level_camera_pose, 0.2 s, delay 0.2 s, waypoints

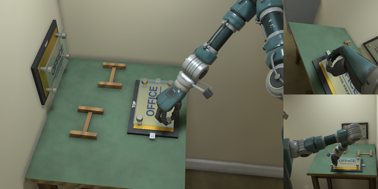R 110 1010 819, 1 100 -1, -87 0 -50, 17, tips 15 30 124, 24 62 125, 6 63 126, -10 43 56, -22 42 51. Base. Camera 1919, 1 73 68, 100 -1 0
R528753455501600499413500450017t500500500i500500500m500500500r500500500l500500500 B500500500

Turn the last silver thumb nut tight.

R528753455501600499400501502003t502516495i498491497m500491497l501500500
